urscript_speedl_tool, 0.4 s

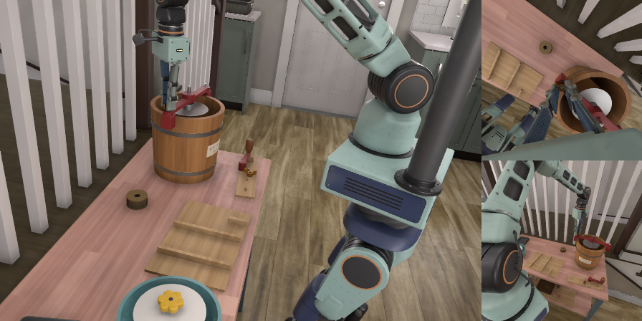R -153 411 1061, 0 100 0, -61 1 79, 17. Base. Camera 685, 5 47 88, 99 -11 0

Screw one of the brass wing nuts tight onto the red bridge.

speedl(in_tool([-0.001, -0.002, 0.000, 0.00, 0.00, 0.96]), a=5)
rq_move(240)
set_base([0.000, 0.000, 0.000])
